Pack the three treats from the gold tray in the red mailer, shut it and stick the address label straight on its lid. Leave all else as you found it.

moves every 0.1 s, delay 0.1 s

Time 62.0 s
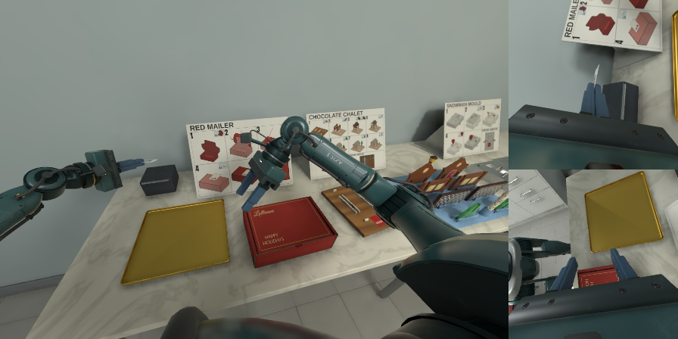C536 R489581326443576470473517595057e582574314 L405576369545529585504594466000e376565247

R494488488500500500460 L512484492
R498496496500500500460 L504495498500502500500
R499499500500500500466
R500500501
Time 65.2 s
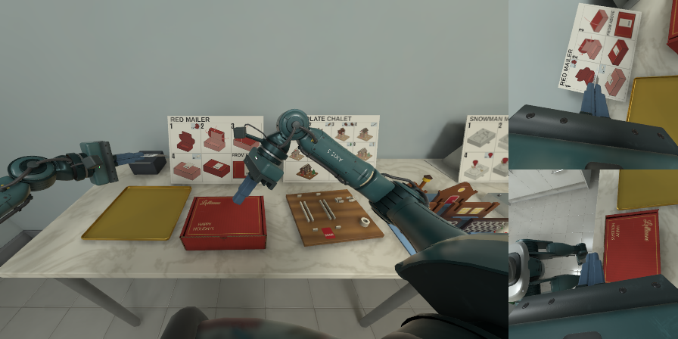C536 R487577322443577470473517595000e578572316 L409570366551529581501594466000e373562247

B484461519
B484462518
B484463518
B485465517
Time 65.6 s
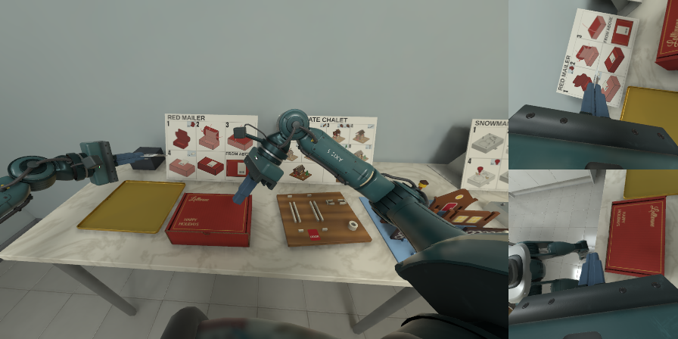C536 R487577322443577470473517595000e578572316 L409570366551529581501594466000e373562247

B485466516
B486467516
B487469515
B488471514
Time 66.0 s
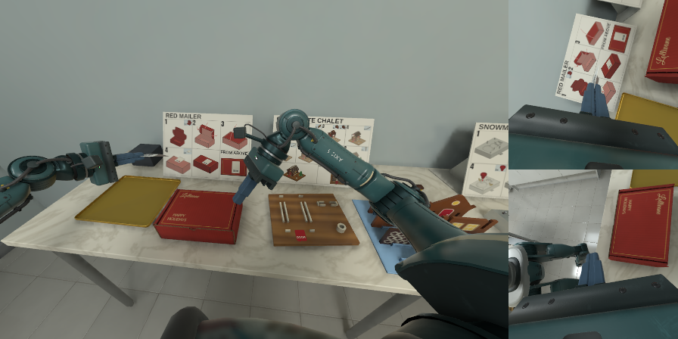C536 R487577322443577470473517595000e578572316 L409570366551529581501594466000e373562247

B488473513
B489475512
B490477511
B491479510
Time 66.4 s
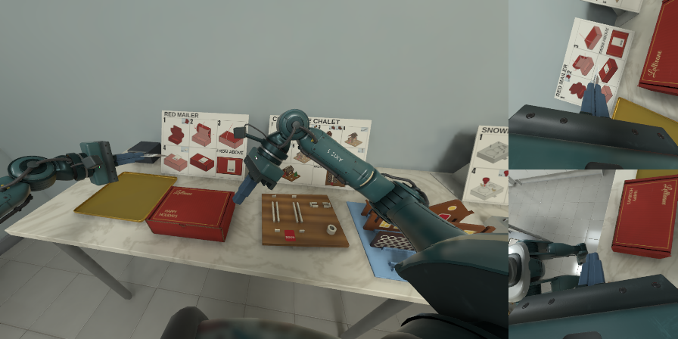C536 R487577322443577470473517595000e578572316 L409570366551529581501594466000e374562247

B492482509
B493485507
B495487506
B496490505
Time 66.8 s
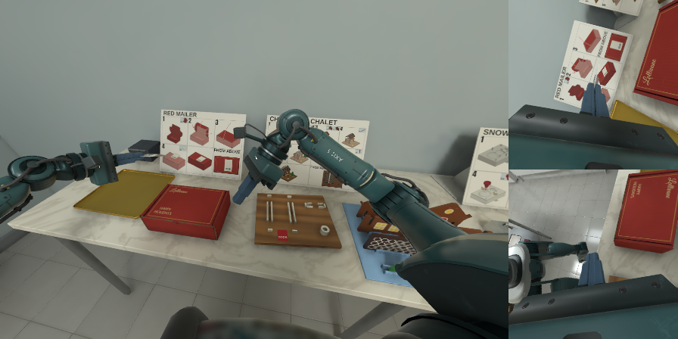C536 R487577322443577470473517595000e579572316 L409570366551529581501594466000e374562247

B497493504
B498496502
hold
hold
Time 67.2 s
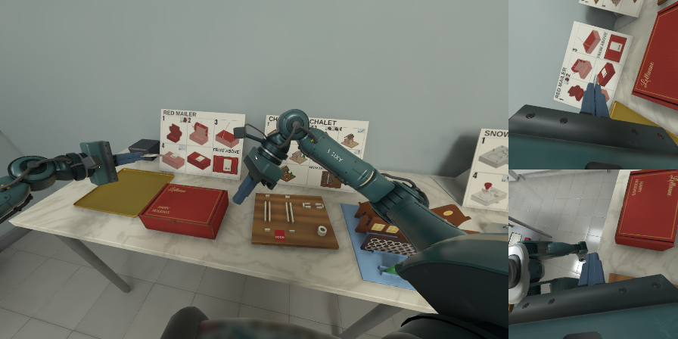C536 R487577322443577470473517595000e579572316 L409570366551529581501594466000e375562247

hold
hold
hold
R485509513503507501500 L513509493500505500500
R470519528506514502500 L526518485500509500500
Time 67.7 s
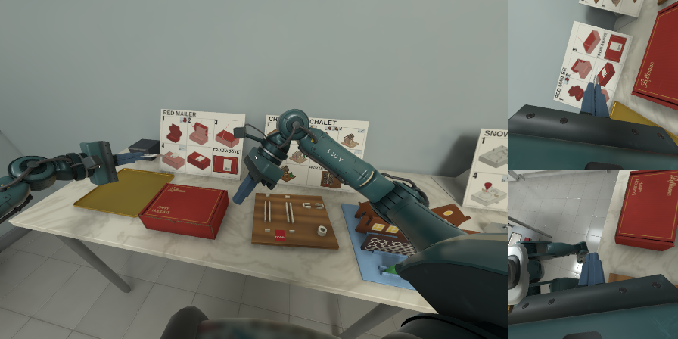C536 R487577322443577470473517595000e579572316 L409570366551529581501594466000e375562246

R465525540507517503500 L538522478500509500500
R467526549508518502500 L545522473500509500500
R470527554508519501500 L551523468500508500500
R473526554508518501500 L550521469500507500500
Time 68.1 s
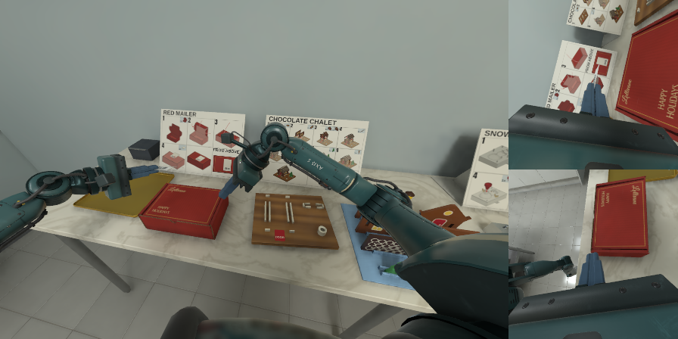C536 R474587338437577492495507600000e572576317 L424579357561529574497594466000e375567243

R479521543507514501500 L539516475500506499500
R486514531505510500500 L527510482500504499500
R492507517503506500500 L514505490500502500500
L505501497
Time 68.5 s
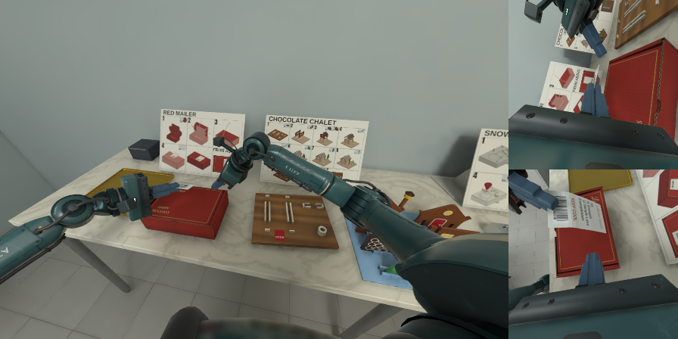C536 R464596356437577512516498599000e563577318 L441586346567528568494594466000e375570239

hold
hold
L499505501
R500501500 L499511502
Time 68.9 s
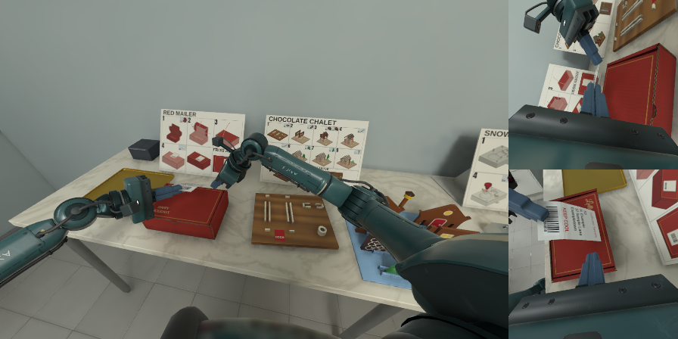C536 R464596357437576514518497598000e563577318 L443586345567529568494594466000e375570239

R498502501 L499518501
R494503502 L499522500
R488505504 L499523497
R484508505 L499520495
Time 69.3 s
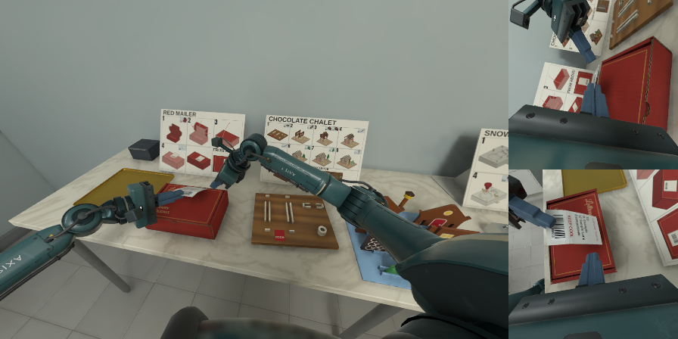C536 R463597358437576514518497598000e561578319 L442593346568529568494594466000e377575238

R482509505 L499517494
R481508505 L499515495
R481508504 L499514495e501504495
R480509504 L499512496
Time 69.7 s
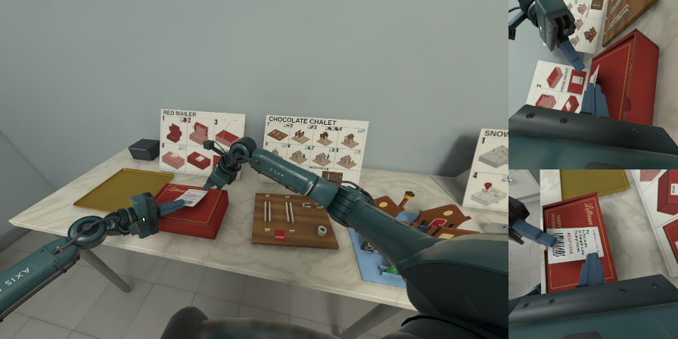C536 R455601360437576514518497598000e554578319 L442601343567529568494594466000e378579235

R479509504 L499507497
R479509504 L500503498
R485509503
R491508501 L500500500
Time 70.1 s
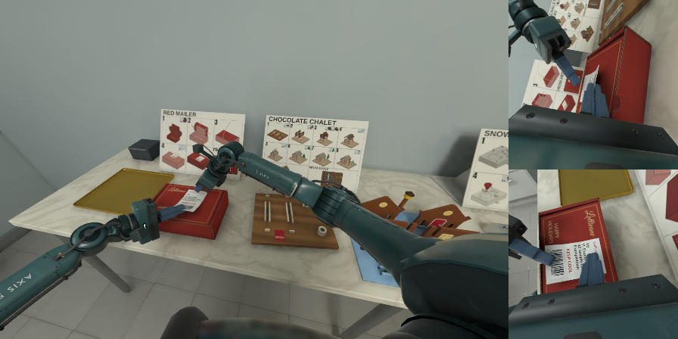C536 R446605361437577514518497598000e545578319 L441605342567529568494594466000e378580234

R496508501
R497508501
R498506501
R499505500
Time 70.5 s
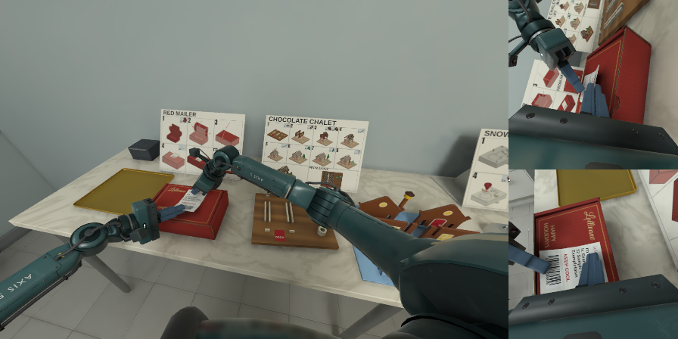C536 R443609362437576514518497598000e543578318 L441605342567529568494594466000e378580234

hold
hold
L500500499500500500516
L500499499
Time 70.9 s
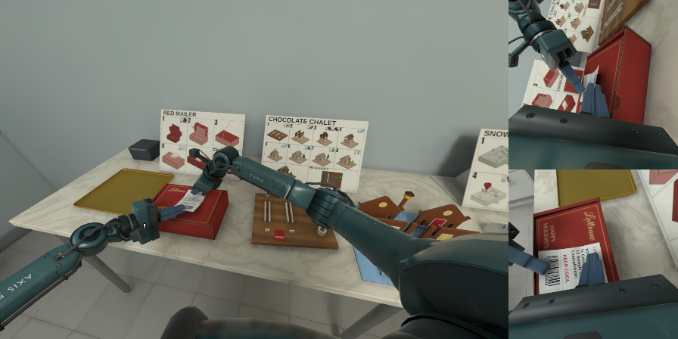C536 R443609362437576514518497598000e542579319 L441605342567529568494594466000e378580234

L500498498
L498497499
L495497497
L492497493
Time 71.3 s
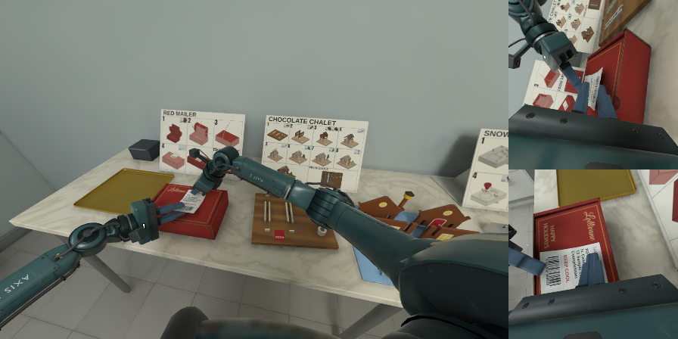C536 R443609362437576514518496598000e542579319 L441604342567529568494594467016e378580234

L486495486
L480491481
R500500499 L476492480496499500500
R499496497 L475493485491498499534
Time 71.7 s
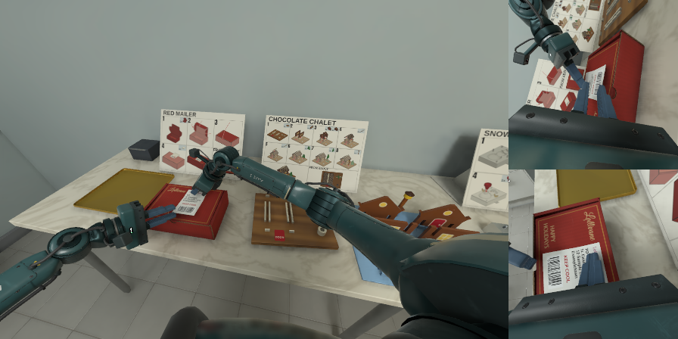C536 R443609362437576514518497598000e542579319 L435601336567529568494594466016e375577227

R498493489 L473495492483496497500
R497492480 L470497498476493496500
R497498479 L471498500474492496500
R497504484 L474498500476493496500
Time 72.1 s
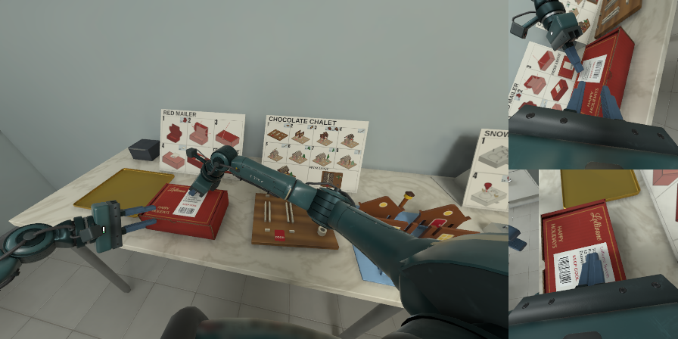C536 R442606357437576514518497598000e543579318 L423599332564542564500583445034e370567223

R498507491 L479499500480495497500
R499508496 L484499500484496498500
R500507499 L489499500490497498500
R500504499 L492499500493497499500
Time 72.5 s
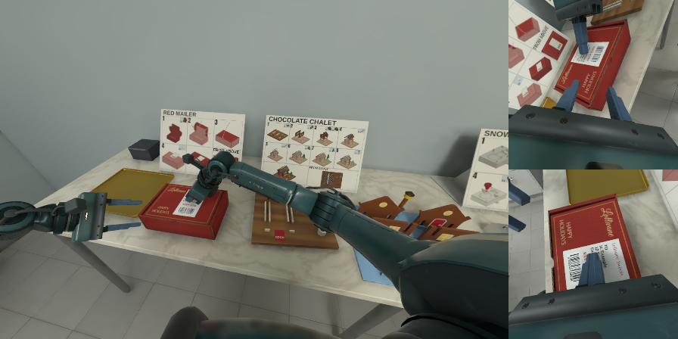C536 R441609353437577514518497598000e544581317 L414598331562558554510562422050e368561227

R500498498 L490499500491497499500
R499494495 L486499500487496498500
R497492487e499503498 L478498499480494497500
R496495478 L473496498475493496500
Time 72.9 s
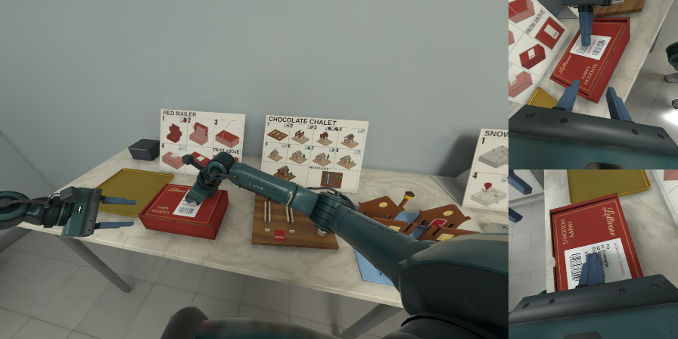C536 R441608352437576514518497598000e544581317 L409598331560564548515550415050e368559230

R497500480 L475496498476493496500
R498504487 L479497499479494497500
R499508494 L483497499483496497500
R499509497 L486498499486496498500
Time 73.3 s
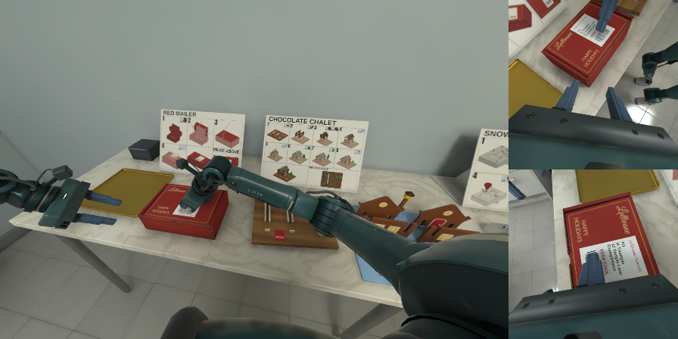C536 R440607344437576514518497598000e544583316 L398596331560574530527516405050e370556239

R499507499 L489499499490497499500
R499504499 L494499500494499499500
L497500500
R500505499
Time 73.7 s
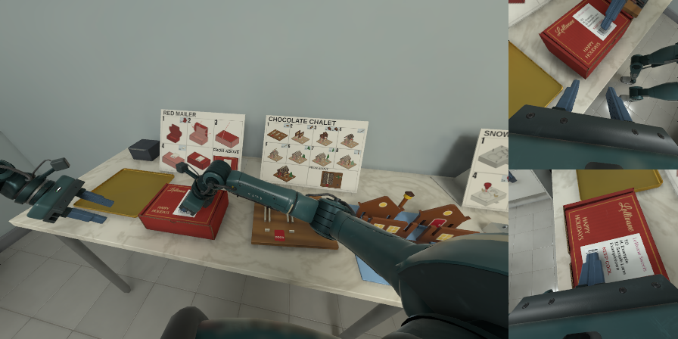C536 R440609344437576515518496598000e544584315 L393595330562576520531501405050e372554245

hold
hold
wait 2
L499501501
hold
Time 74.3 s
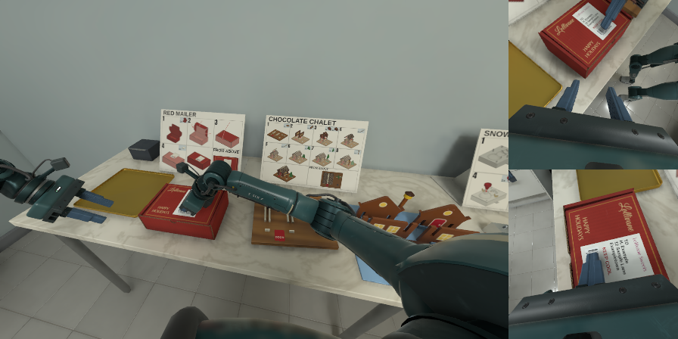C536 R440609344437576515518496598000e545584315 L393595330562576520531500405050e372554245

hold
hold
R501498499
R505490498499500499540
R517480498500501500540
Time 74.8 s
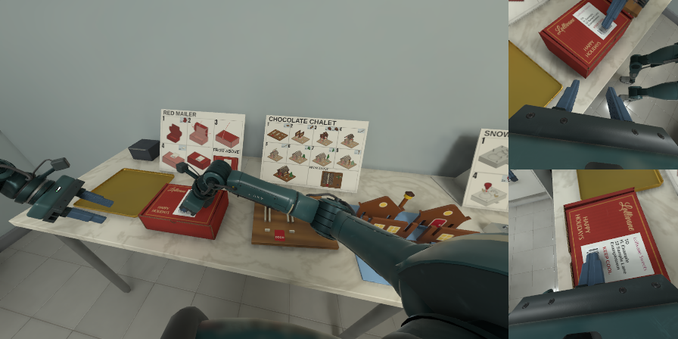C536 R440609343437576514518497598000e545584315 L393595330562576520531500405050e372554245

R531475497499502500540
R545476495498502500537
R554479495498502500500
R557481494498503500500
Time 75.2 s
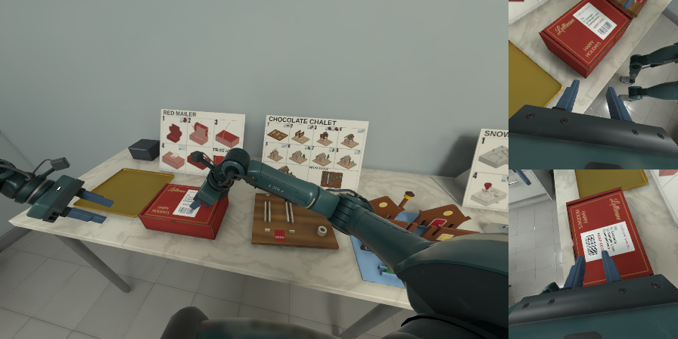C536 R456598342437576515521498598036e556582317 L393595330562576520531500405050e372554245

R553483494498503500500
R540487496
R525492498499501500500
R512497499
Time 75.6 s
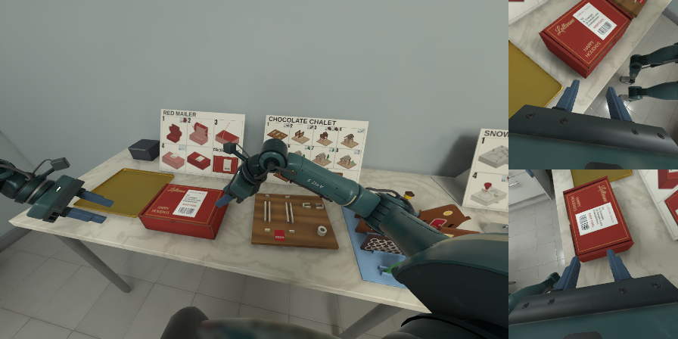C536 R475591340437576516524500597050e575579314 L393595330562576520531500405050e372554245

hold
hold
hold
hold
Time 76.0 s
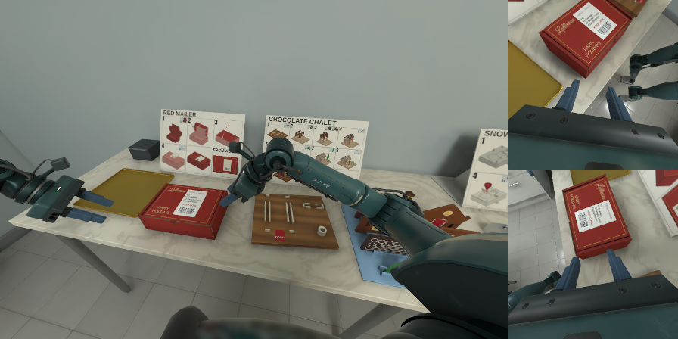C536 R477591339437576516525500597050e578578313 L393595330562576520531500405050e372554245

hold
hold
hold
hold
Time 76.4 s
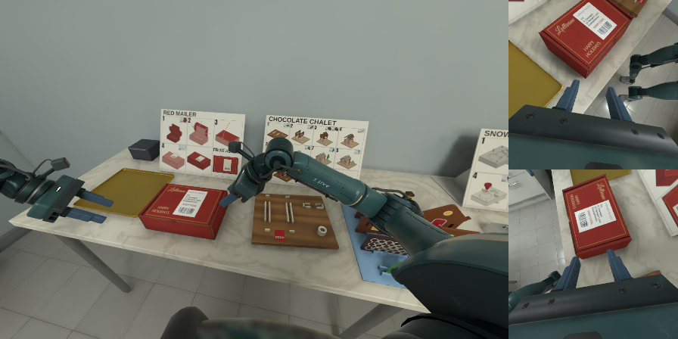C536 R477591339437576516525500597050e578578313 L393595330562576520531500405050e372554245

hold
hold
hold
hold
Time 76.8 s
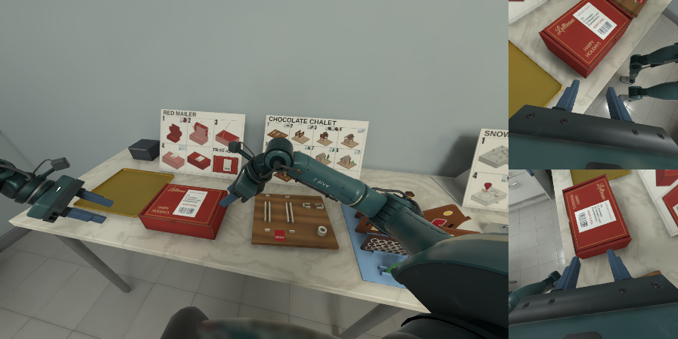C536 R477591339437576516525500597050e578578313 L393595330562576520531500405050e372554245

done
